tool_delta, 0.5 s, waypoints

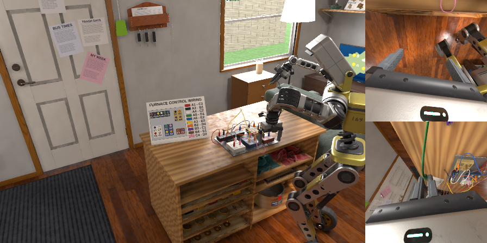R 647 682 1947, -62 78 8, 40 40 -83, 11. L 459 820 1327, 0 100 0, 97 0 26, 110. Base. Camera 990, -2 45 89, 100 5 0

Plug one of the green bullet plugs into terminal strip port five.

R432458409501517469489 L500500500 B500500500
